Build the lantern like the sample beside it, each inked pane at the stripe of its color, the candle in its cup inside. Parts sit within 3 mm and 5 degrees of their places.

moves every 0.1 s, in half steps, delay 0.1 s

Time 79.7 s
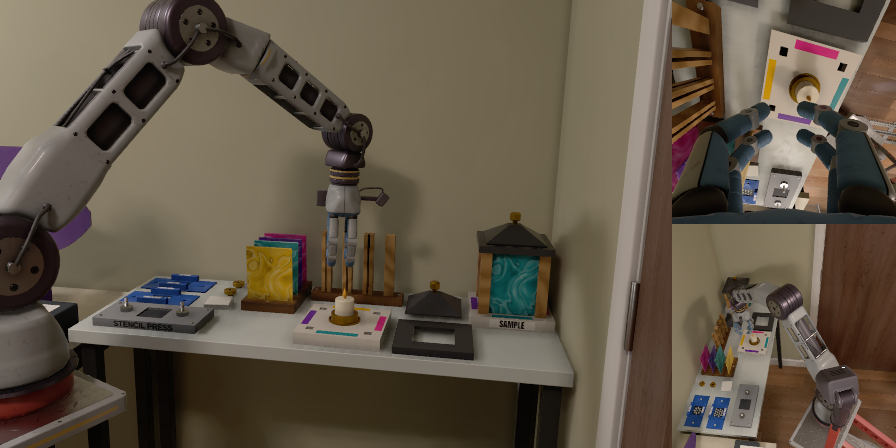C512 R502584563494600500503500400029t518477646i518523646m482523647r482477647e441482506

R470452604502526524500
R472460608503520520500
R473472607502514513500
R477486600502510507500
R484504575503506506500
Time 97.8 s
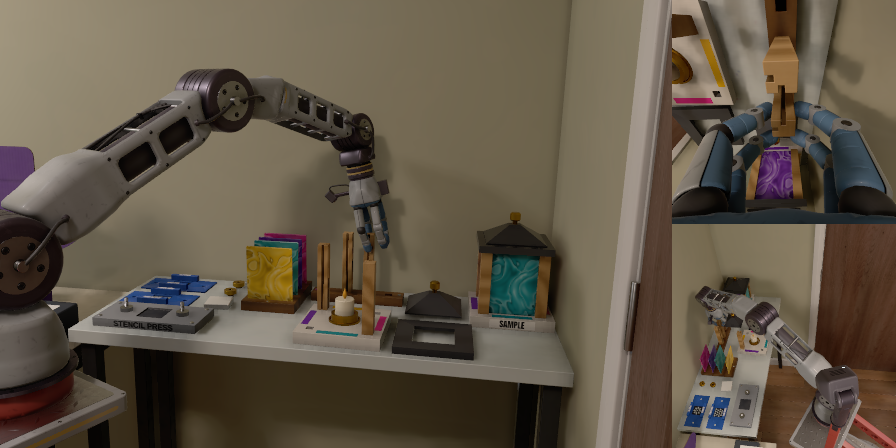C512 R523586596523597495519500598018t518483647i518517647m482515646r482486646e448508528

Rt500521490i500470485m500474487r500526487
Rt500528485i500460476m500467478r500533478
Ri500461477m500474483r500526483
R500490500t500528485i500461477m500474483r500526483
R500472500
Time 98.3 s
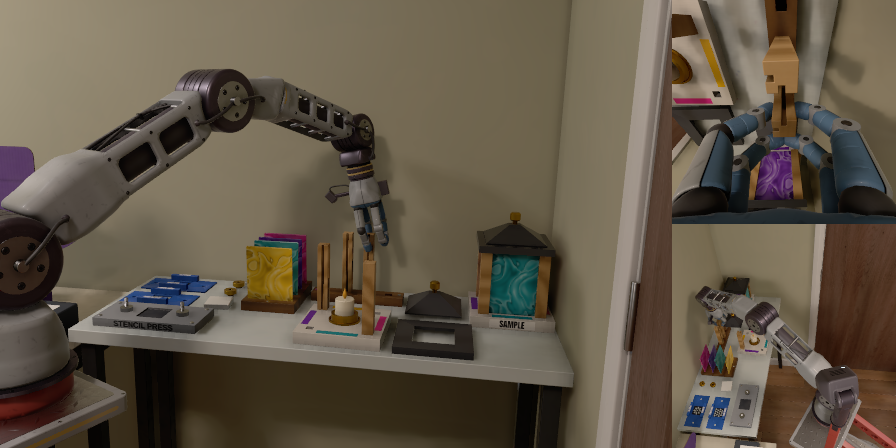C512 R523587596523597495519500598015t518485646i518516646m482505642r482495642e448508528

R501458493
R502456480
R504466455
R506480426500502500500
R509490409
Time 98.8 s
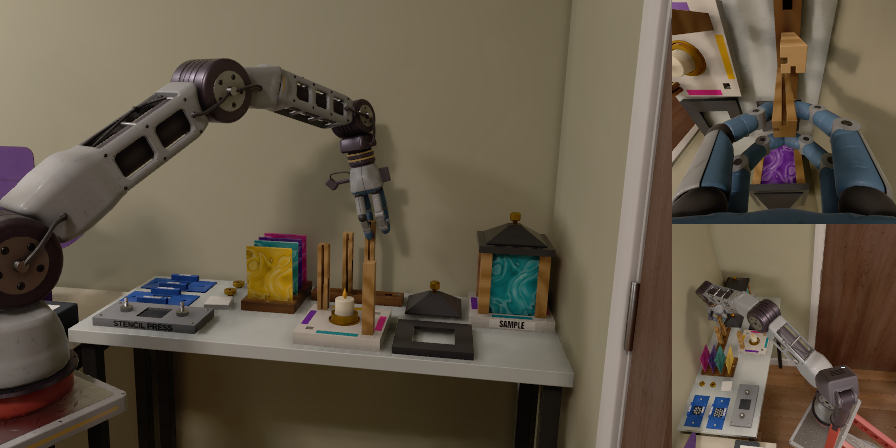C512 R524578592523597495519500598015t518485646i518516646m482505642r482495642e447502525

R507494411
R506496409
R506498404
R506504412500502500500
R504514438
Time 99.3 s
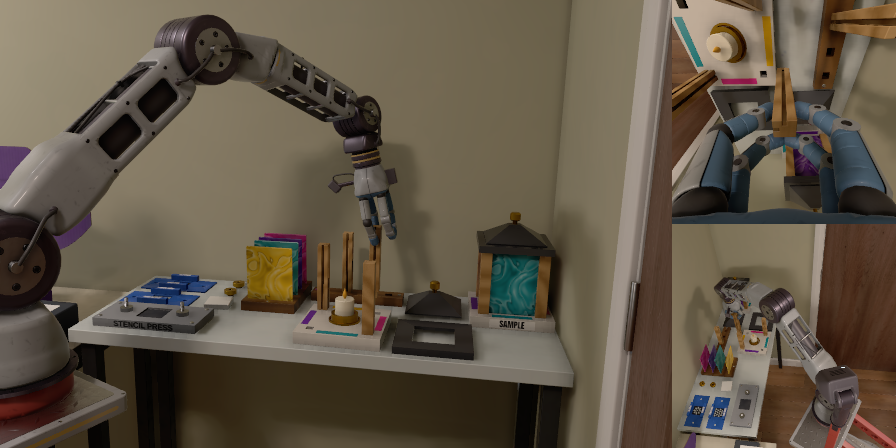C512 R526577569524597495520500598015t518485646i518516646m482505642r482495642e444487511

R502518466
R501510487
hold
hold
hold
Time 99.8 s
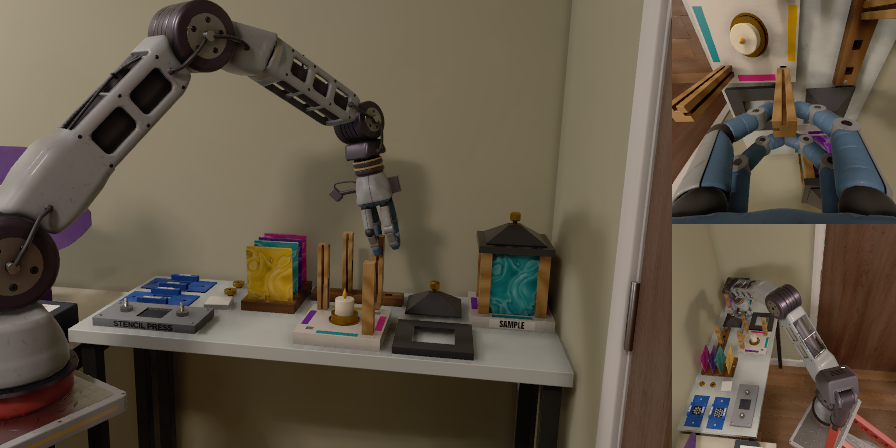C512 R526579560523597495520500598015t518485646i518516646m482505642r482495642e444484506

R500506500
R501510501
R501512501
R500512500
R499516499
R500518500
